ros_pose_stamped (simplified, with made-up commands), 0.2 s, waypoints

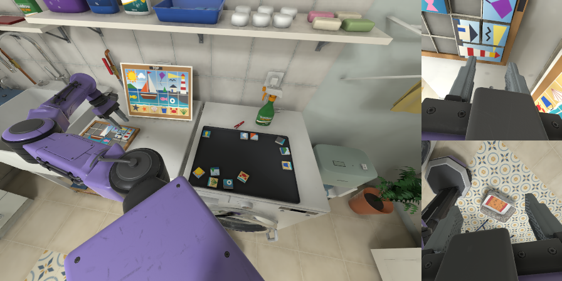R 258 -561 464, 0 0 -100, 0 -100 0, 94. L 88 741 74, 19 -28 -94, 83 55 0, 45. Base. Head 50 52. Camera 98 58 608, 39 47 -79, 77 -64 0
right_pose: {position: {x: 0.2575, y: -0.5609, z: 0.4640}, orientation: {x: 1.000, y: 0.000, z: 0.000, w: 0.001}}
right_gripper: {position: 0.0940}
left_pose: {position: {x: 0.0878, y: 0.7415, z: 0.0738}, orientation: {x: 0.465, y: 0.868, z: -0.081, w: 0.152}}
left_gripper: {position: 0.0452}
base: {forward: 0.0000, left: 0.0000, turn_left: 0.000}
head: {pan: 0.877, tilt: 0.915}

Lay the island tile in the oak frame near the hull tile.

right_pose: {position: {x: 0.2578, y: -0.5612, z: 0.4638}, orientation: {x: 1.000, y: 0.000, z: 0.000, w: 0.000}}
left_pose: {position: {x: 0.1317, y: 0.6901, z: 0.0881}, orientation: {x: 0.567, y: 0.811, z: -0.083, w: 0.118}}
left_gripper: {position: 0.0475}
base: {forward: 0.0000, left: -0.0001, turn_left: 0.000}
head: {pan: 0.875, tilt: 0.915}
